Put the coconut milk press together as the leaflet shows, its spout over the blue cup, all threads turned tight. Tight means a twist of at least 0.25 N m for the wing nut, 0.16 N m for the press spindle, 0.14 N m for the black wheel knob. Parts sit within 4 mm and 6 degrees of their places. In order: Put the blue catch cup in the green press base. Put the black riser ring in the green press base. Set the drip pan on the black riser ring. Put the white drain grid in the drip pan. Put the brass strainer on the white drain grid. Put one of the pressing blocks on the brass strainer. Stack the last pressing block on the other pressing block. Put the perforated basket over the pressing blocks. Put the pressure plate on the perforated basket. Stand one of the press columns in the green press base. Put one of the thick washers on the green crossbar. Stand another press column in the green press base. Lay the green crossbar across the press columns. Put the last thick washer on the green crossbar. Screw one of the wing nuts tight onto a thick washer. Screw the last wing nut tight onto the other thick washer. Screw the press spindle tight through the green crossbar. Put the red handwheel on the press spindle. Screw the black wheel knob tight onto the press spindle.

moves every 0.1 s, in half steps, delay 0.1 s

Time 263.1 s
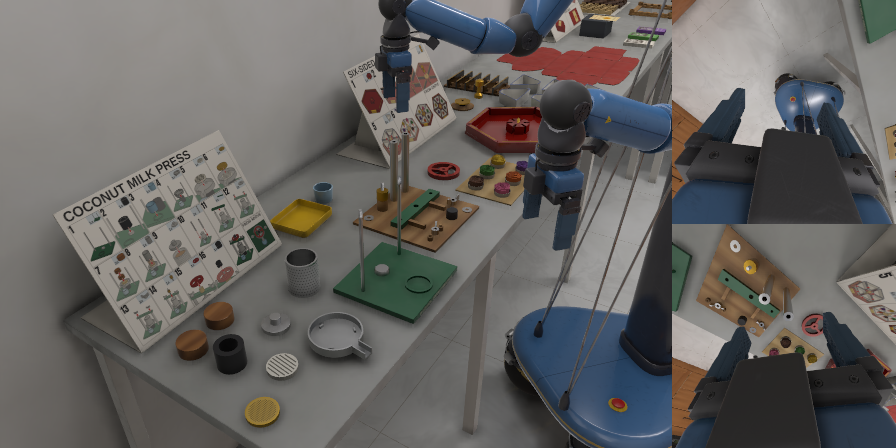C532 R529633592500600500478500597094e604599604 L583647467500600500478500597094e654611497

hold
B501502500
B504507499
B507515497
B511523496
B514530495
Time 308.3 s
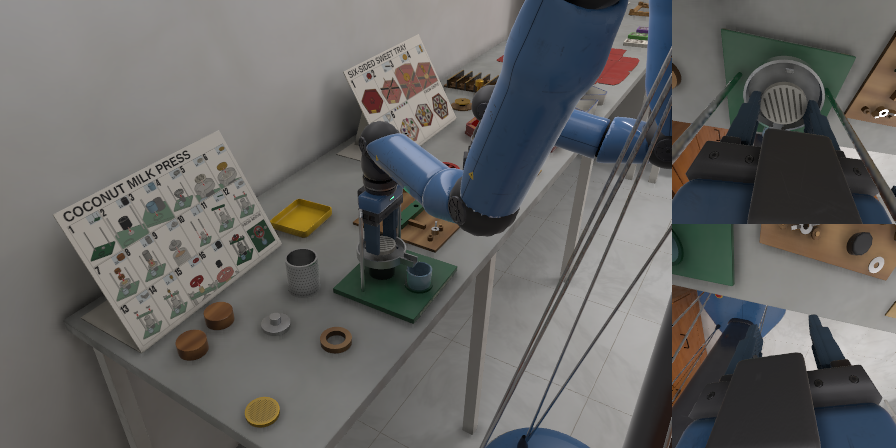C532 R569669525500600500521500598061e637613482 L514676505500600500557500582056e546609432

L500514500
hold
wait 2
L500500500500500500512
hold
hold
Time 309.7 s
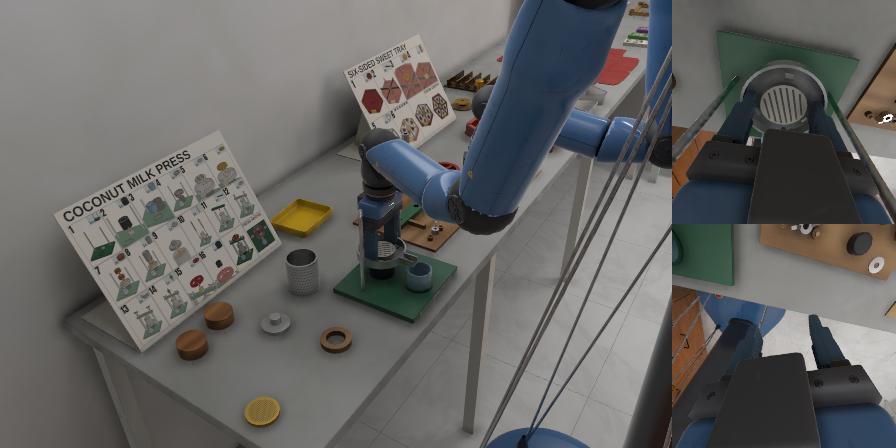C532 R569669525500600500521500598061e637613482 L513679505500600500557500582068e546609432

L520474481500494504500
L534468466501492511500
L529464435502490513500
L513462412501490511500
L486470402501490506500
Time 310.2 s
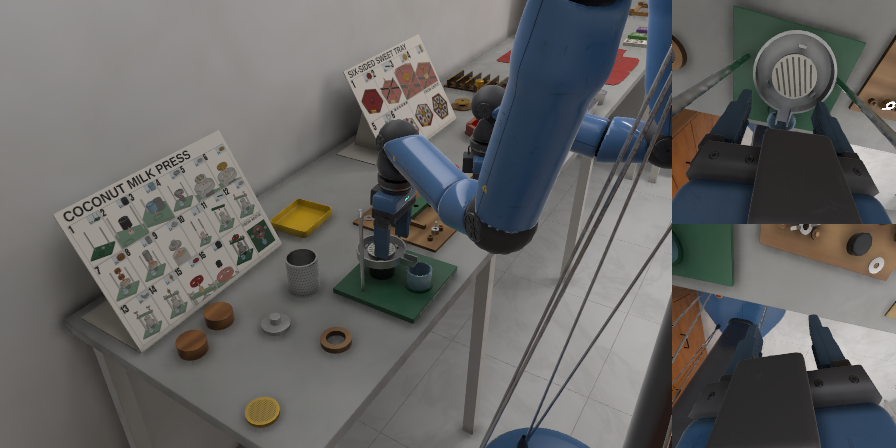C532 R569669525500600500521500598061e637613482 L519672497494600501552503585078e552613422

L461482401501492502500
L443492405499494498500
L435500411498494496500
L430508416498492496500
L429514417498492496500
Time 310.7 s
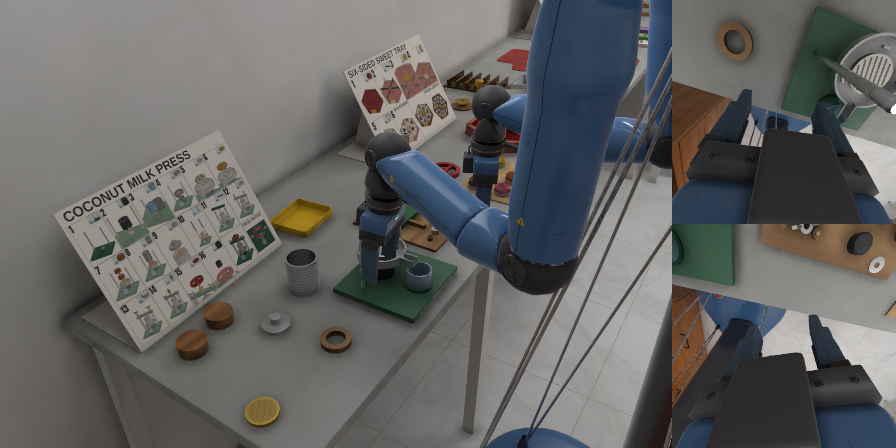C532 R569669525500600500521500598061e637613482 L509667471492600501546503589078e558615405

L427514418498492496500
L426516420498494496500
L422518422498494496500
L422520422499492498500
L424522421499492498500
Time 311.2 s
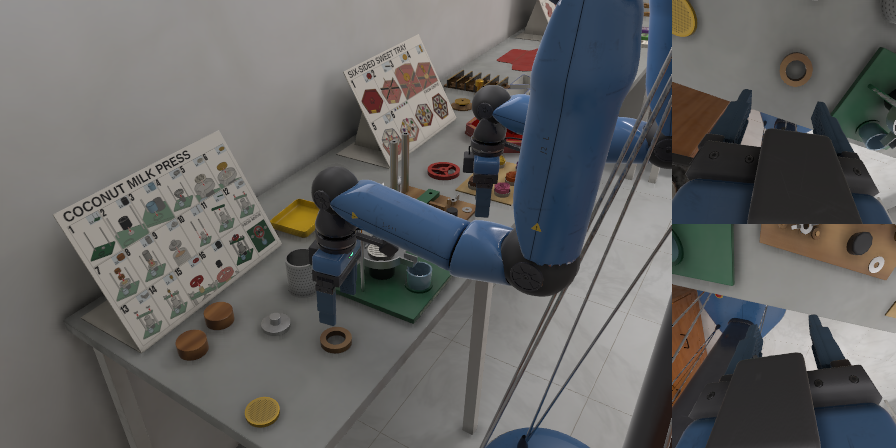C532 R569669525500600500521500598061e637613482 L489671448497600500540501592078e558615405

L422522422499492498500
L424524421499494498500
L428528424497494499500
L434536432498494501500
L445542442500494500500
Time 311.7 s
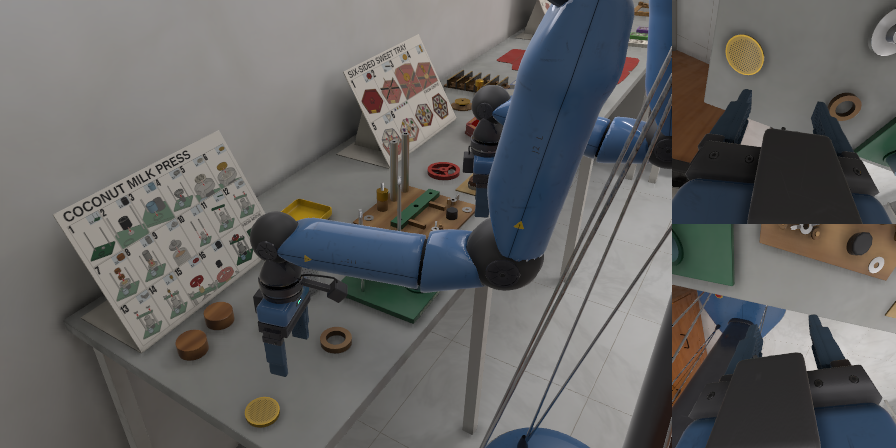C532 R569669525500600500521500598061e637613482 L469678427499600500533500594078e546614407

L459544456
L472540469500496500500
L484528481
L491518491
L496508495
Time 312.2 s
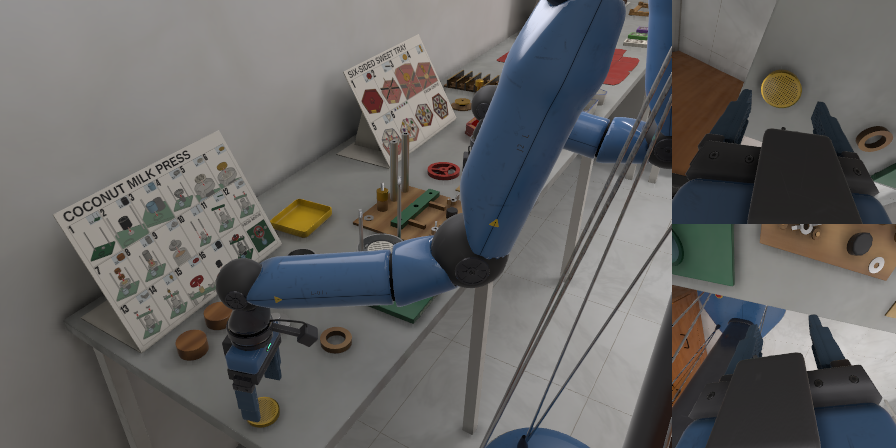C532 R569669525500600500521500598061e637613482 L459689416500600501530499596078e536612407

hold
hold
hold
L501508502
L499518503
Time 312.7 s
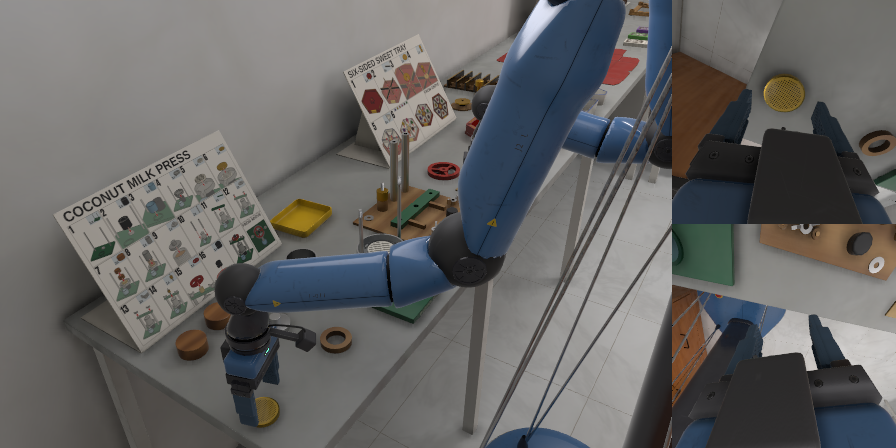C532 R569669525500600500521500598061e637613482 L458690416499600500530500596078e536612407

L498526501
L498530501
L500522500
L500512500
L500506500
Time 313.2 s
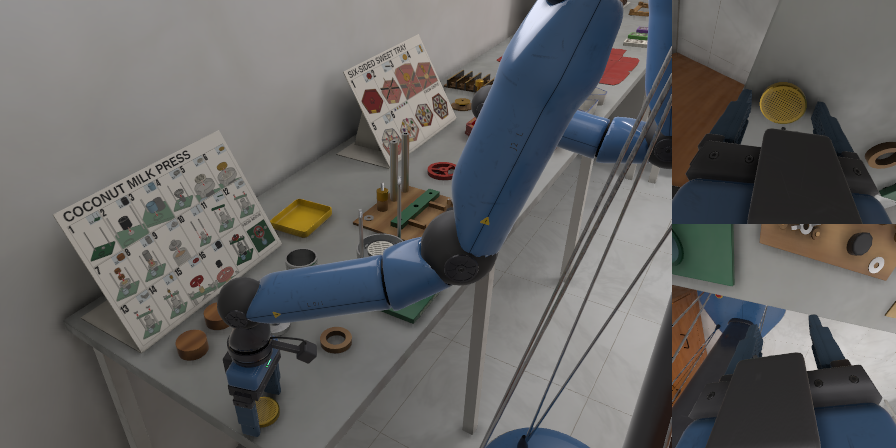C532 R569669525500600500521500598061e637613482 L458697416500600500530500596078e533611407

hold
hold
L500498500499500498467
hold
L500500500
hold
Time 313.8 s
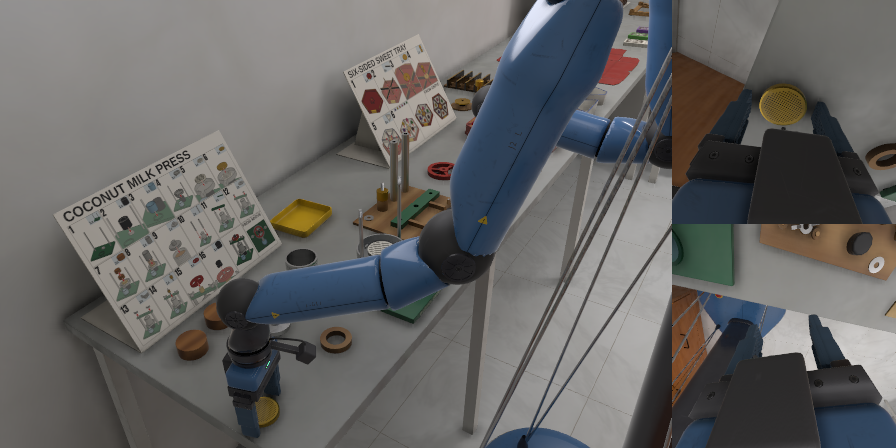C532 R569669525500600500521500598061e637613482 L458697416500600500530500596078e532611407

hold
hold
hold
hold
hold
hold
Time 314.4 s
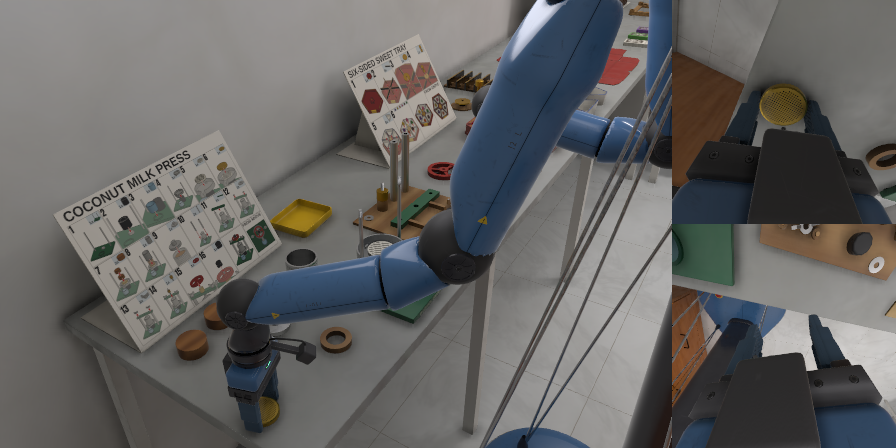C532 R569669525500600500521500598061e637613482 L458697416500600500530500596057e532611407

hold
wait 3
L500490500
L503478501
L510462511501502502500
L520444524
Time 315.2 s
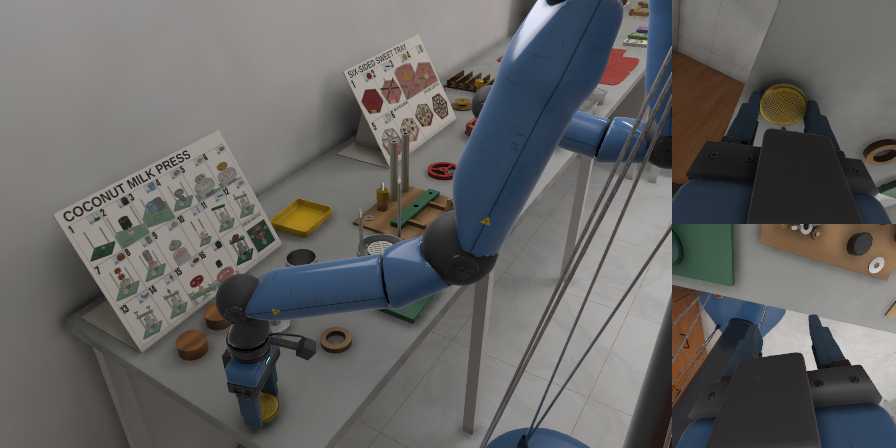C532 R569669525500600500521500598061e637613482 L458694416500600500530500595056e533611407

L536432538500504504500
L550430553500506504500
L561442566500506504500
L567460574501508506500
L572474576501508506500
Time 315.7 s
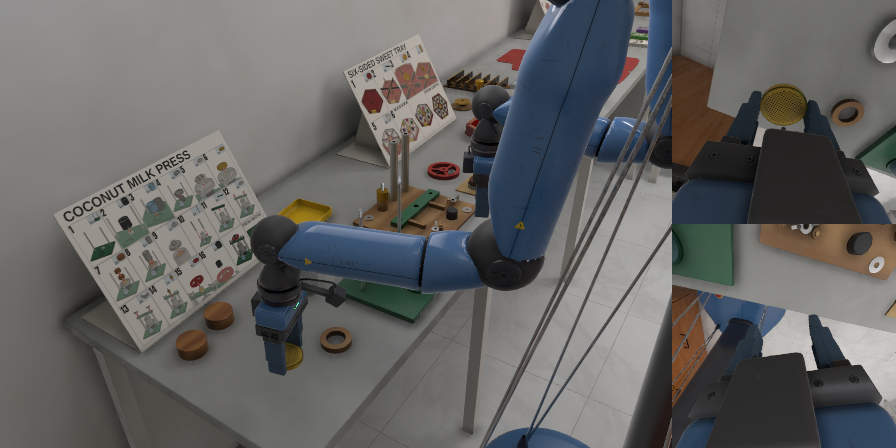C532 R569669525500600500521500598061e637613482 L471677430495600500534502594056e548614407

L573482578501508506500
L572484581503508505500
L575486581503508505500
L575488581501508506500
L573488582501508506500
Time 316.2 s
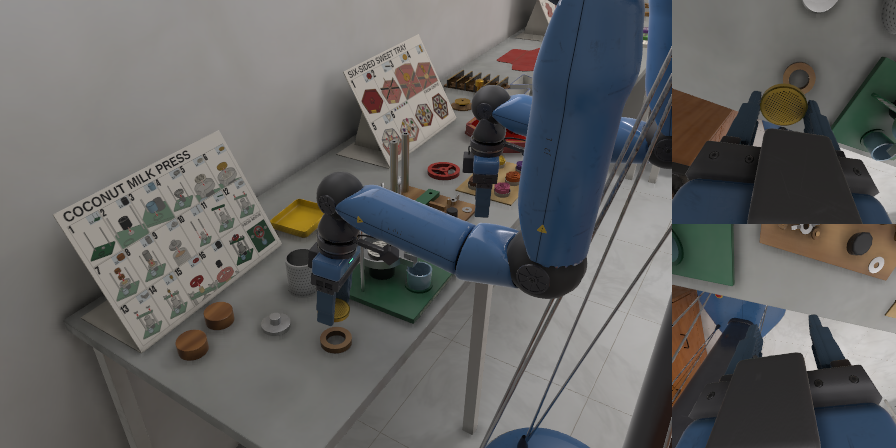C532 R569669525500600500521500598061e637613482 L491672452489599501541504591056e560615403

L573488582503508505500
L571488583503508505500
L569488587501508506500
L564488591500508504500
L555492596498508501500
